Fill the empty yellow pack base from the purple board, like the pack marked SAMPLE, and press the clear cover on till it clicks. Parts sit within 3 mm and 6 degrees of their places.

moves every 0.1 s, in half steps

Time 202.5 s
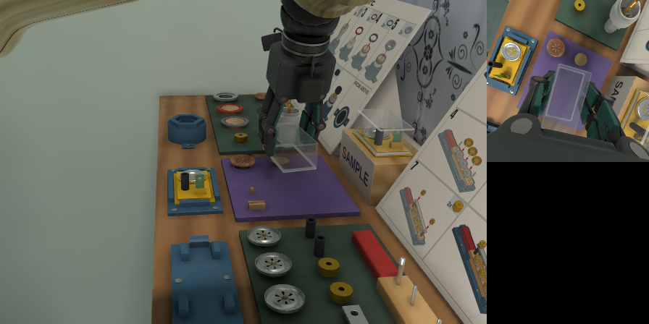C524 R516569433493595529597499526052e522485299

R403488494499508502500
R401494494499508502500
R403500494499510502500
R408508494500510500500
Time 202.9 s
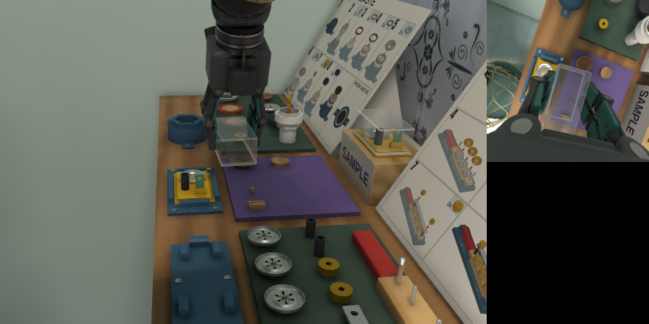C524 R495567431495596529598499518052e519476302

R418516495500508500500
R444526496
R474534499499502502500
R491536500
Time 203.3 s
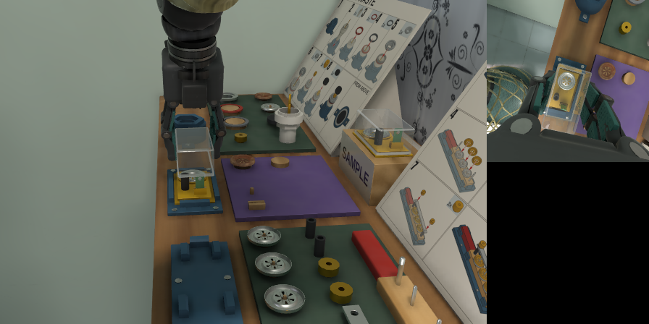C524 R482573431496596529599499514052e517474307

R497532501
R500520500
hold
hold
